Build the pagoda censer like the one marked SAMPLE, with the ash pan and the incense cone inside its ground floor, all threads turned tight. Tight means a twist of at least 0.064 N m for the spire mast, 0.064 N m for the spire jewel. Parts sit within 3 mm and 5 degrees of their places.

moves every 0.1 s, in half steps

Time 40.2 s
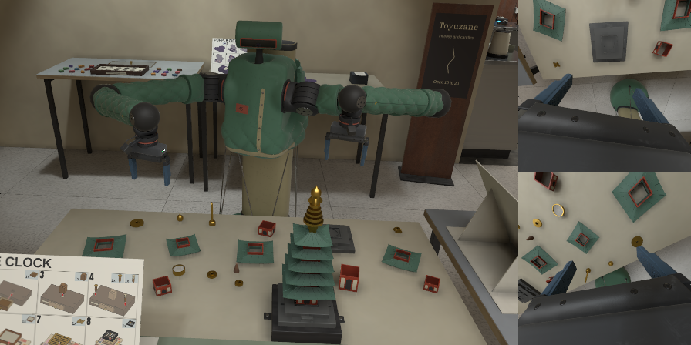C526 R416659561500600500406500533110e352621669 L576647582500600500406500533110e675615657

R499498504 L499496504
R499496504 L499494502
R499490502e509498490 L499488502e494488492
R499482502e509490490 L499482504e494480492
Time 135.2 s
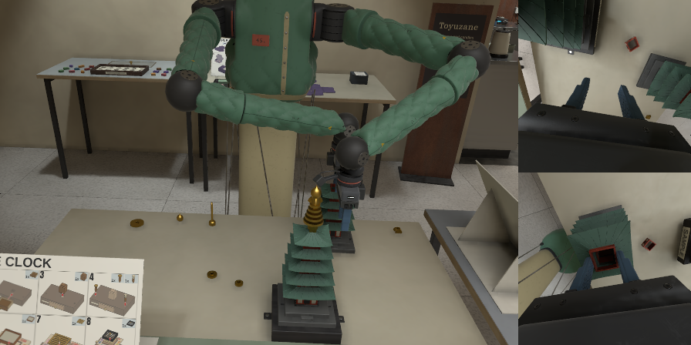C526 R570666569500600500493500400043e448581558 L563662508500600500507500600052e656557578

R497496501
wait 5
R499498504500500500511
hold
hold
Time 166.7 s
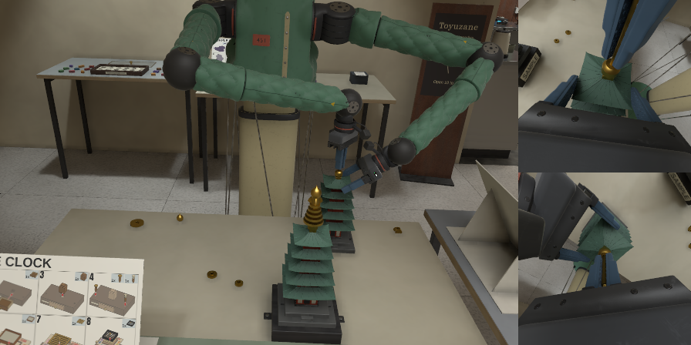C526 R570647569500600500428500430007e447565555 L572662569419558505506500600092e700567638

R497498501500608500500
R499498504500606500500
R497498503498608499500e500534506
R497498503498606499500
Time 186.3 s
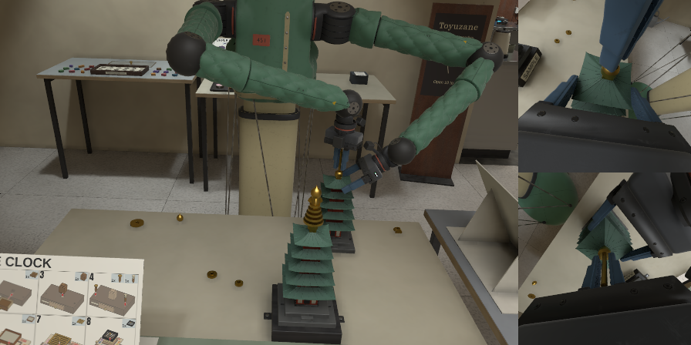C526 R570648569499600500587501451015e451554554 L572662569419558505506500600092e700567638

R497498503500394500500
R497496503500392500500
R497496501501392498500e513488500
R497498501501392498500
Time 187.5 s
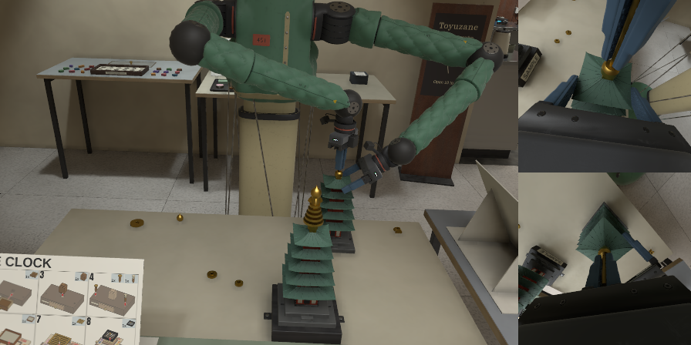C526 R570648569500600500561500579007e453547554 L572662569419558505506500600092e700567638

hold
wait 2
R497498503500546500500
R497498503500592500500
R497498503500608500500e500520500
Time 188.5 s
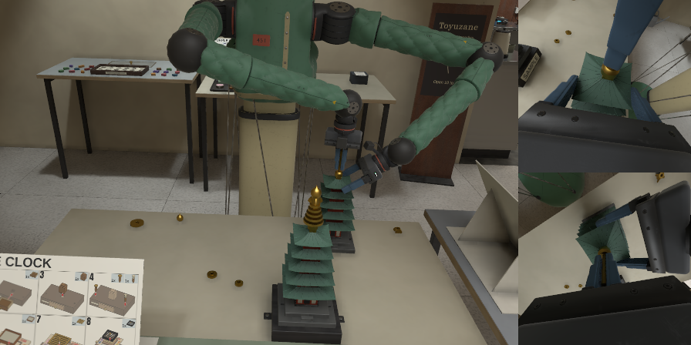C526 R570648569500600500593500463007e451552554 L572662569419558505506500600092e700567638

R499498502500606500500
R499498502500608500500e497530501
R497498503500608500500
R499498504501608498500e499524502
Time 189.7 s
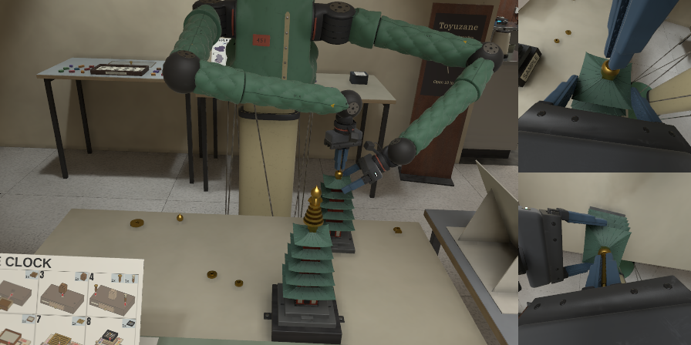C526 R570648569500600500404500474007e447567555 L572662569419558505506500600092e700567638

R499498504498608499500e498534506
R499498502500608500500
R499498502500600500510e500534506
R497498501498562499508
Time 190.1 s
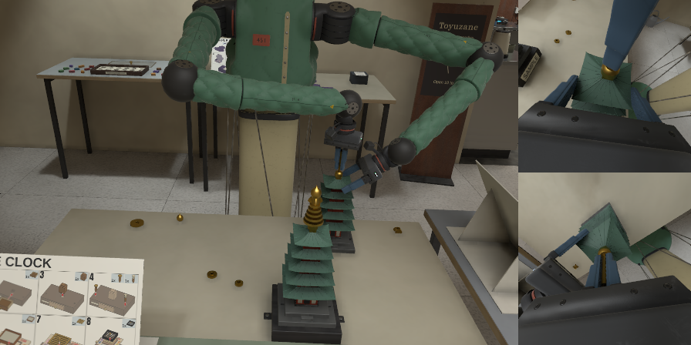C526 R570648569500600500412500547013e446574557 L572662569419558505506500600092e700567638

hold
R499496504
R499496504501492498500
R499498504501456498500
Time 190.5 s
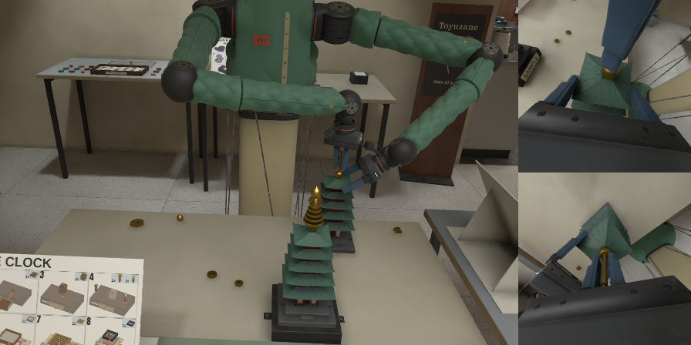C526 R570648569501600500410501544015e445574557 L572662569419558505506500600092e700567638

R497498501500418500500e515474494
R497496501500402500500
R499496502500398500500
R499498504500398500500e514480496
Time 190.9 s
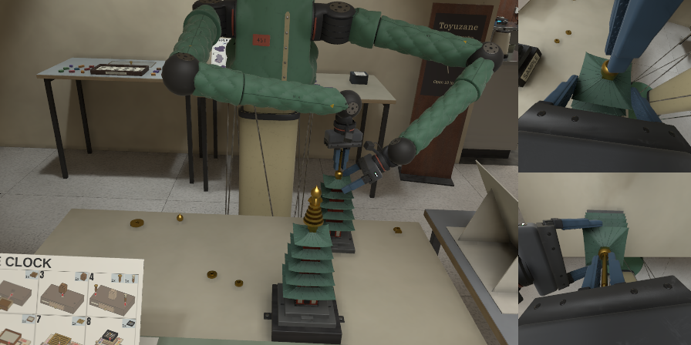C526 R570648569500600500404500473015e446569556 L572662569419558505506500600092e700567638

R497496503500400500500
R497496501500396500500e514476496
R497498501500398500500
R497496501500398500500e516478497
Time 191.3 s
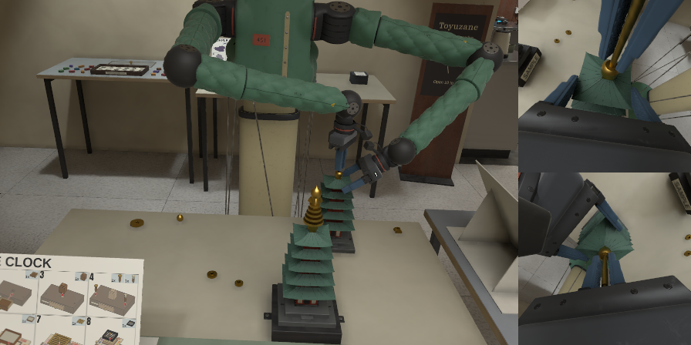C526 R570648569500600501452501412015e448563555 L572662569419558505506500600092e700567638

R497496503500400500500
R499496504500400500500
R499498502500398500500e513484498
R497498501500398500500
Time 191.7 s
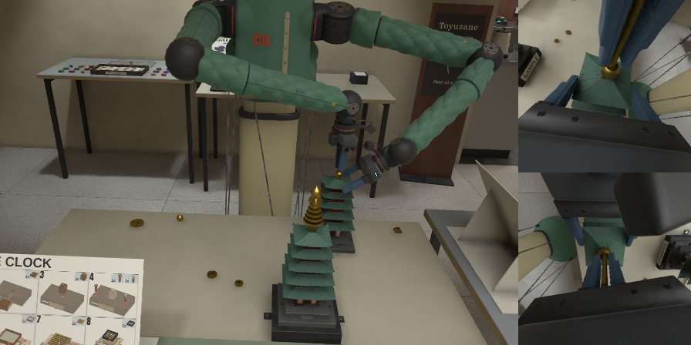C526 R570648569499600500527501404015e450557554 L572662569419558505506500600092e700567638

R497496503500400500500
R499496504501400498500e511490499
R499496502501400498500
R497498501498400499500e517488499
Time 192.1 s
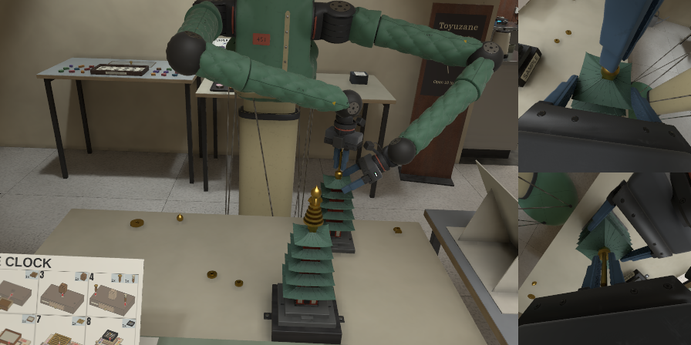C526 R570648569500600501587500450015e451554554 L572662569419558505506500600092e700567637

R497498503498400499500
R497496503500398500500
R497496501500406500500e511490499
R497496501500442500500
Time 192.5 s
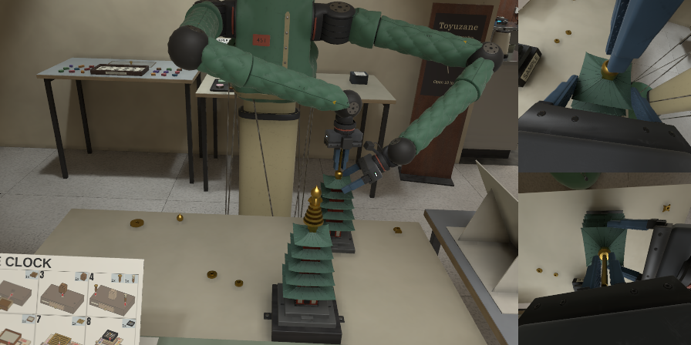C526 R570648569500600500598500519015e452550554 L572662569419558505506500600092e700567638

R497496501500480500500
hold
R499498502500500500485
hold
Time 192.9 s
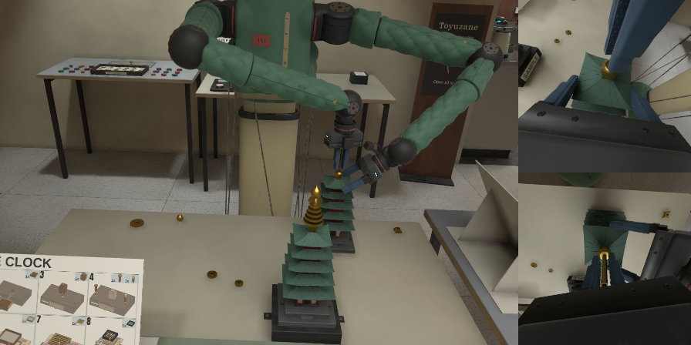C526 R570648569499600500597500524008e452549554 L572662569419558505506500600092e700567638

hold
R497498503
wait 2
R497498503500546500500
R497498503500592500500e502520501
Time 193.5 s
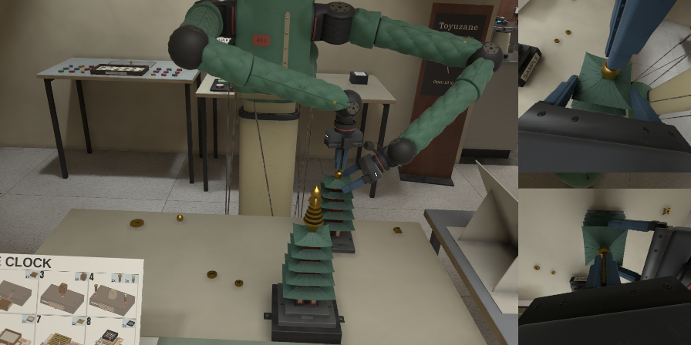C526 R570648569500600500600500510007e452550554 L572662569419558505506500600092e700567638

R497498503500608500500
R499498504500606500500
R499498504500608500500e504526501
R499498504500606500500
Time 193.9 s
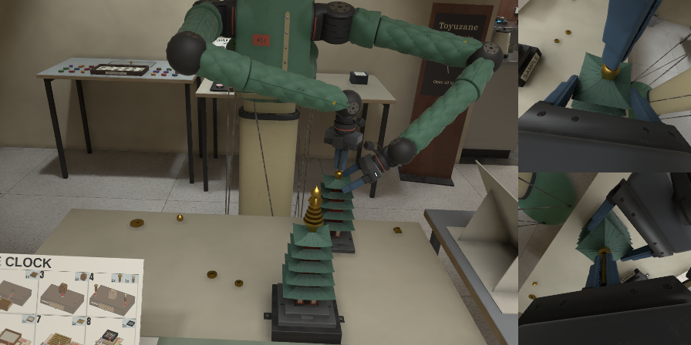C526 R570648569500600500575500434007e451554554 L572662569419558505506500600092e700567638

R499498504500608500500
R499498504500608500500e499528502
R499498502501610498500
R499498502501606498500e501526503
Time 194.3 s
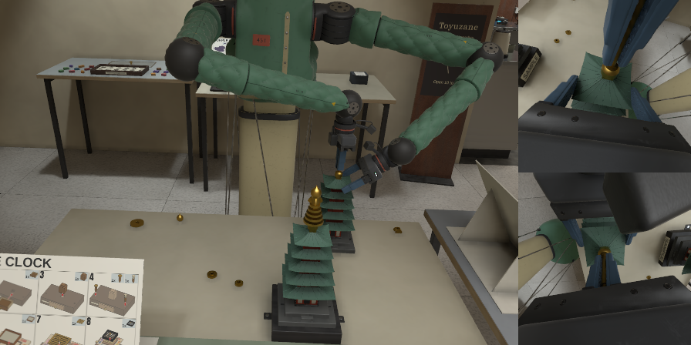C526 R570648569500600500502500400007e449559554 L572662569419558505506500600092e700567638

R499498504500606500500
R499498504500608500500
R499498502501608498500e499532504
R497498501501606498500
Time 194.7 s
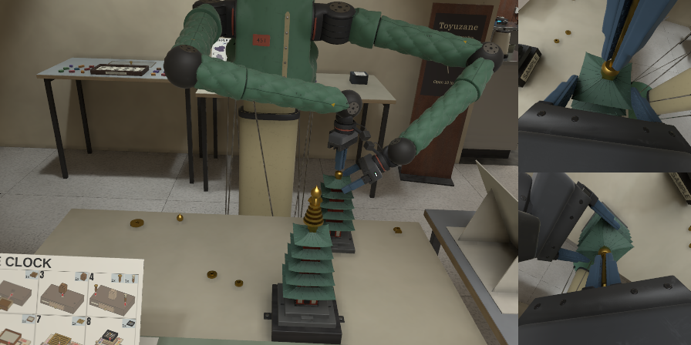C526 R570648569500600500428500430007e448563555 L572662569419558505507500600092e700567638

R497498503500608500500
R499498504500608500500e498536506
R499498502501606498500
R497498501501600498500e498532506
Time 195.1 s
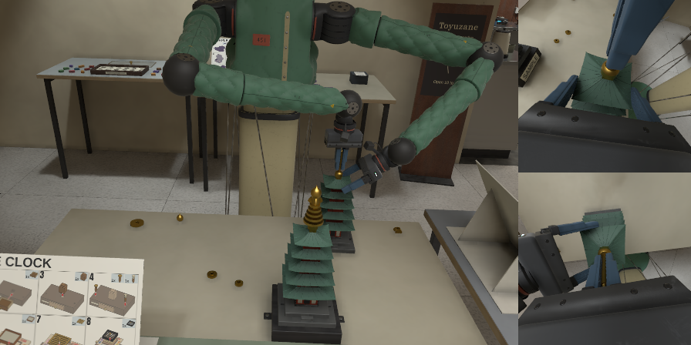C526 R570648569500600500400500505007e446570556 L572662569419558505507500600092e700567638

R499498502500570500500
R499498502500534500500
R499498502498514499500
R497498501498506499500
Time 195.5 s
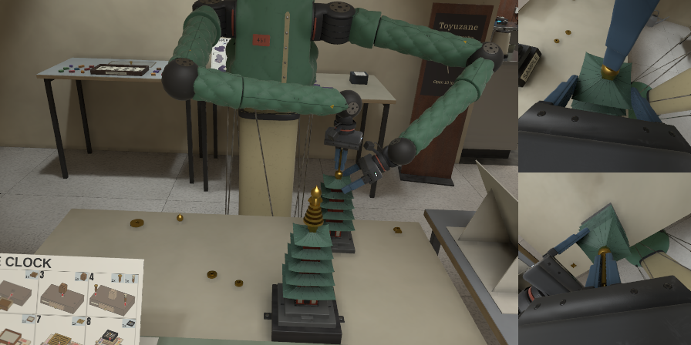C526 R570648569500600500408500538007e446572556 L572662569419558505507500600092e700567638

hold
R497498501500502500500
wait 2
R499498504500500500511
hold
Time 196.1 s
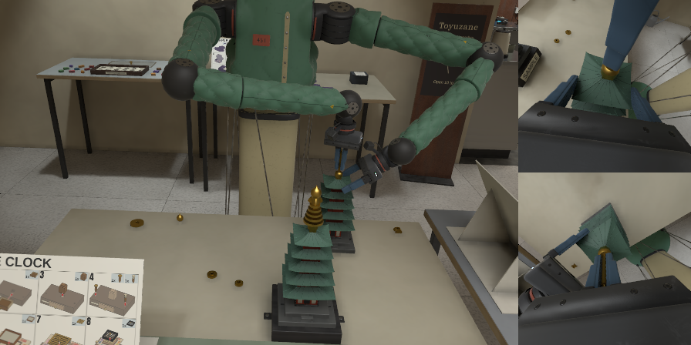C526 R570648569500600500408500539007e446573556 L572662569419558505506500600092e700567638

hold
hold
R497484501
R497460501
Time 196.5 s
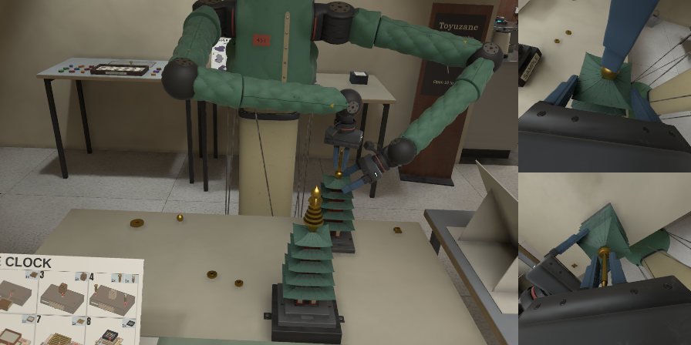C526 R570646569500600500408500539018e446572556 L572662569419558505506500600092e700567638

R497434501
R496410501500498500500e496454492
R484410497500494500540e487452494
R471428491500492500540e478462497
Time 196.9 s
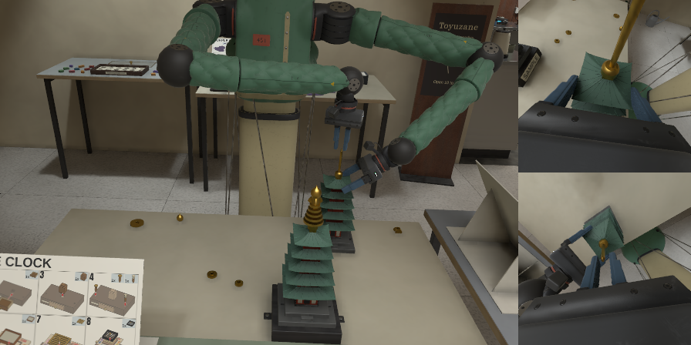C526 R568629569500600500407500537026e443563555 L572662569419558505506500600092e700567638

R452458480500492500540e460478502
R429480466500488500531e437488507
R409504458500484500500e418500513
R395520453500480500500e405508520
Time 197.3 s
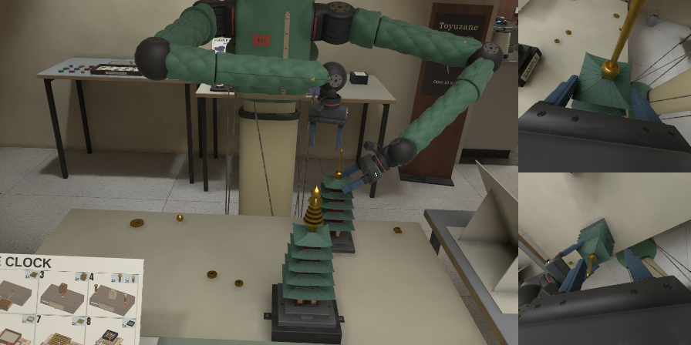C526 R551627560500600500404500526068e428559557 L572662569419558505506500600092e700567638

R388530451500478500500e403514525
R392536450500480500500e409510527
R392542450500480500500
R392546450500478500500
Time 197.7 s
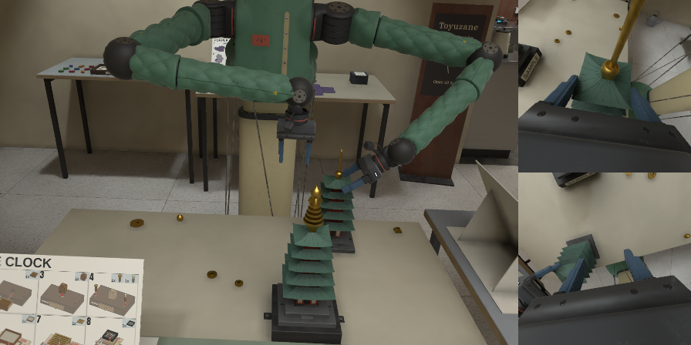C526 R527636548501600500401501510068e405560563 L572662569419558505506500600092e700567638

R395546455500478500500
R392546456499478502500e425510537
R390548464499478502500e433510537
R388550470500478500500e429512542
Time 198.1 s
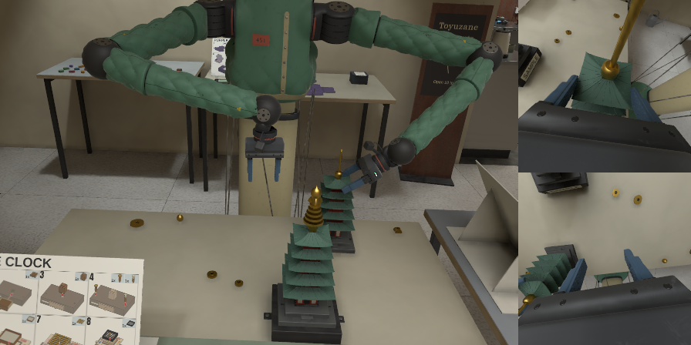C526 R503647539500600501400500493068e387563572 L572662569419558505506500600092e700567638

R387554480500478500500e431512545
R386552488498480499500
R385552498498480499500
R388552508500478500500e439514552
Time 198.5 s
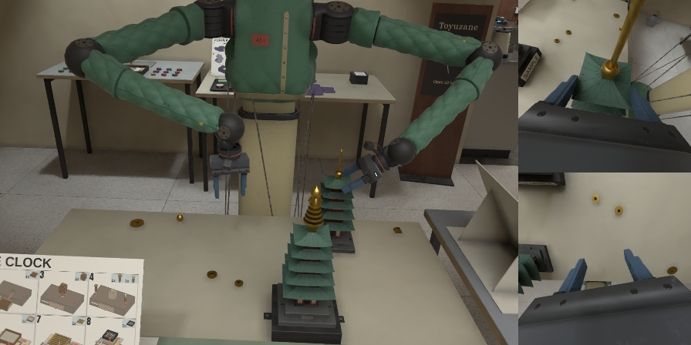C526 R478659537501600500403501476068e370566585 L572662569419558505506500600092e700567638

R387554518499478502500e440510554
R392554528499480502500e442510557
R391554536500478500500e442510561
R392552547500478500500e443510565
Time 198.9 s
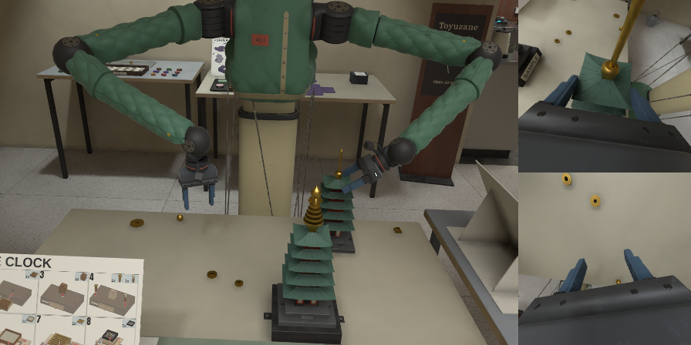C526 R454672543500600500408500460068e355567599 L572662569419558505506500600092e700567638

R396550554500478500500e444506568
R400552562500478500500e448506569
R404550568500478500500e452508570
R409546571500480500500e456506570
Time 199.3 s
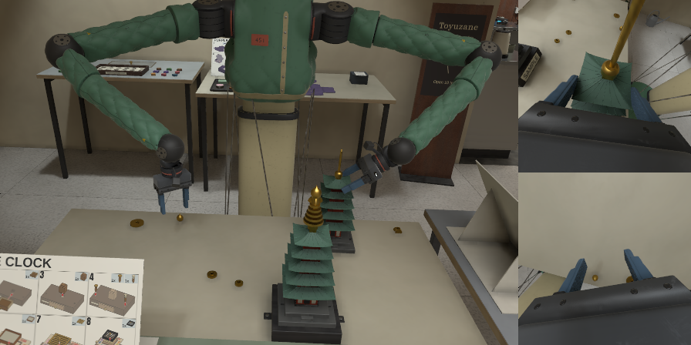C526 R432683557500600501416501445068e341568616 L572662569419558505506500600092e700567638

R407548577500480500500e457500572
R408546575500478500500
R408548575500478500500
R408550575500480500500
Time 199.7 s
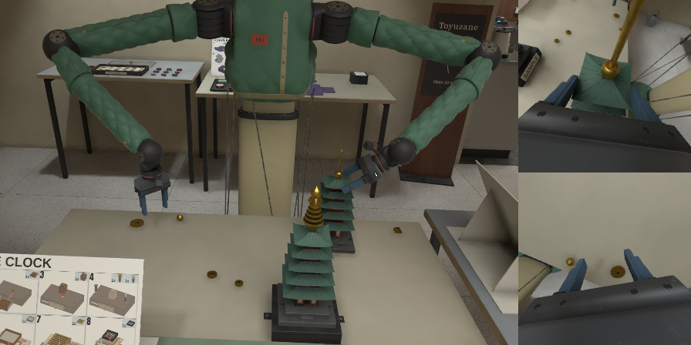C526 R412694573501600501426501432068e331567635 L572662569419558505506500600092e700567638

R411548574500482500500
R413548575499486502500e476492560
R424546564499492502500
R445540545500496500500
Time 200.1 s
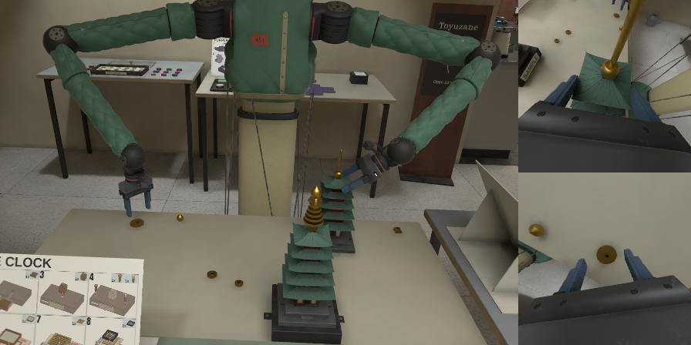C526 R395705587500600500433500426068e325566650 L572662569419559505506500600092e700568638

R467536531
R487530513
R499522504
R502508501
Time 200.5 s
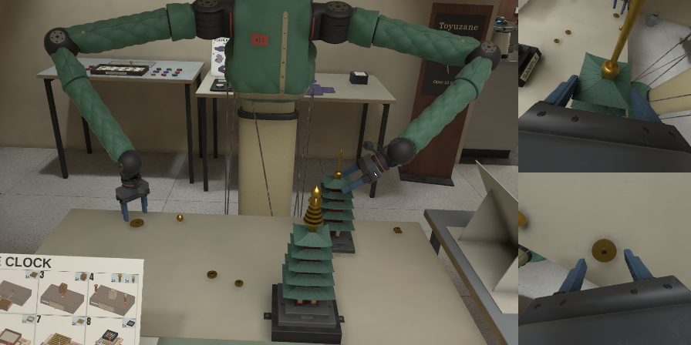C526 R392712590500600501433501426068e325568651 L572662569419559505506500600092e700568638

hold
hold
hold
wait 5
R502498501
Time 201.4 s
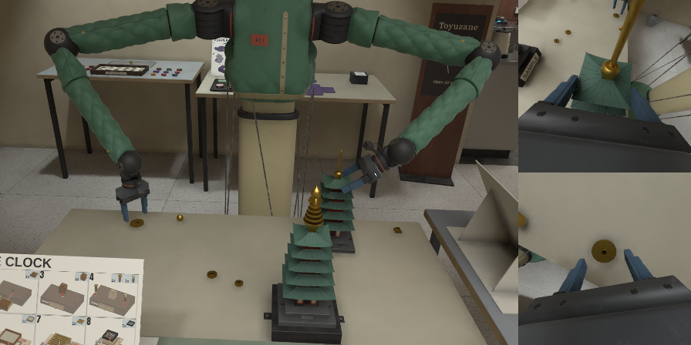C526 R392712590500600500433500426068e325568651 L572662569419559505506500600092e700568638

hold
hold
hold
R501512503
R504528501
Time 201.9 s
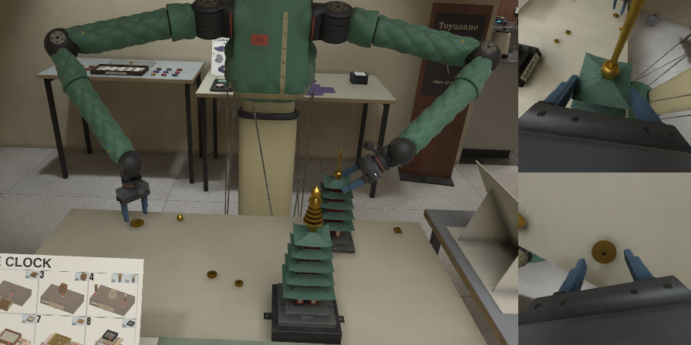C526 R392713590500600501433500426068e326569650 L572662569419559505506500600092e700568638

R504530501
R501524503
R499516502
R499506502500500500470
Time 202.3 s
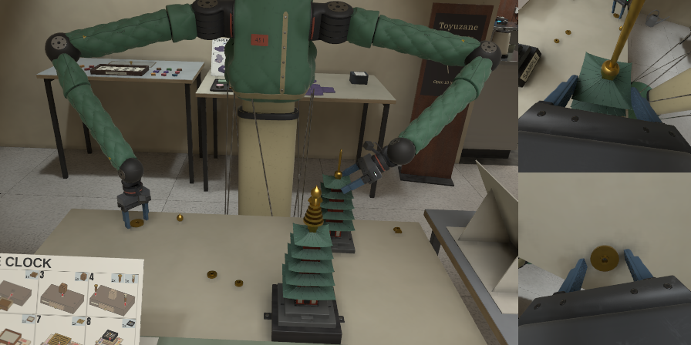C526 R392719590500600501433500426068e327572647 L572662569419559505506500600092e700567638

hold
hold
hold
hold
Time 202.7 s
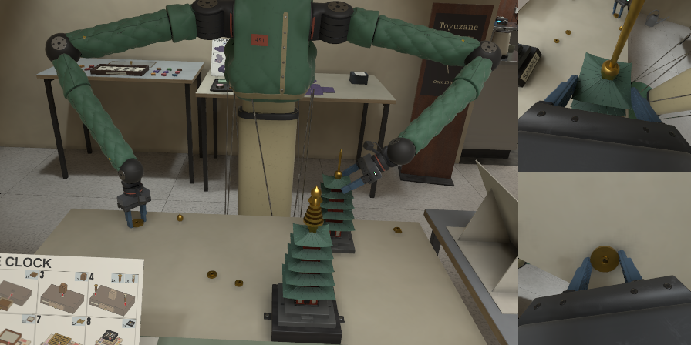C526 R392719590500600501433501426048e327572647 L572662569419559505506500600092e700568638

hold
R502494501
R504476501
R508454501e494480506
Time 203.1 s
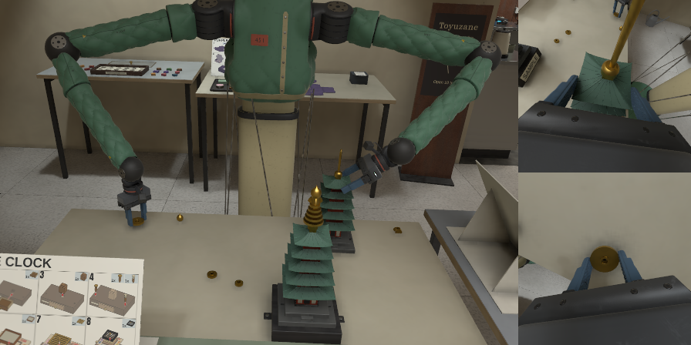C526 R393716590500600501433501426048e327571648 L572662569419559505506500600092e700567638

R530440499e496478499
R561434495500498500500e504488482
R587434491500494500500e512498464
R607432489500494500500e519504447
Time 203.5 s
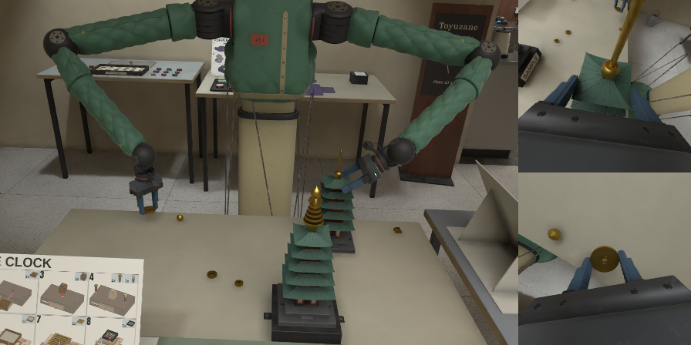C526 R408702588500600500435500424048e327568646 L572662569419559505506500600092e700568638

R614432487500494500500e526506435
R616434487500492500500e530508428
R617434490500490500500e537508419
R613436489500492500500e543506413
